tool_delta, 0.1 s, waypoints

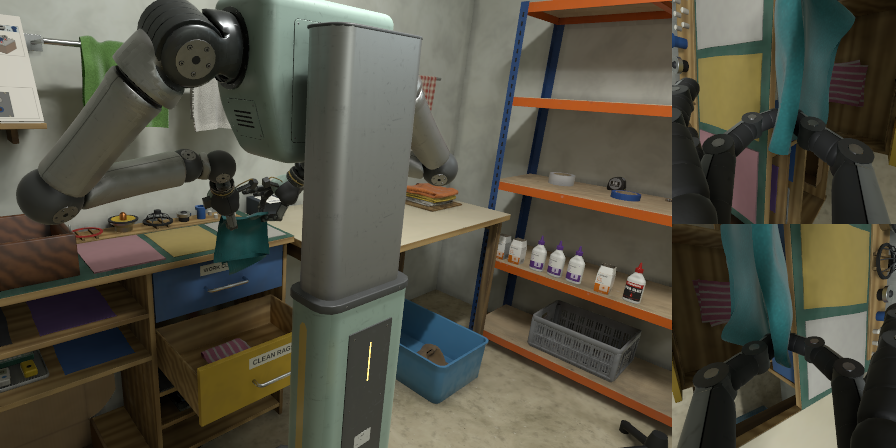R -192 367 1264, -61 77 20, -54 -58 61, 0, tips 0 -11 144, 23 88 140, 0 7 145, -23 88 141. L -278 368 1183, -8 76 64, 54 57 -62, 1, tips 0 10 144, 23 -77 145, 0 -9 146, -23 -87 141. Base. Camera 1286, 2 29 96, 100 -6 0

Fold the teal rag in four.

R506513483500500500499t500506498i500500500m500489495r500501500 L507487483500500500499t500494498i500500500m500513494r500499499 B500500500
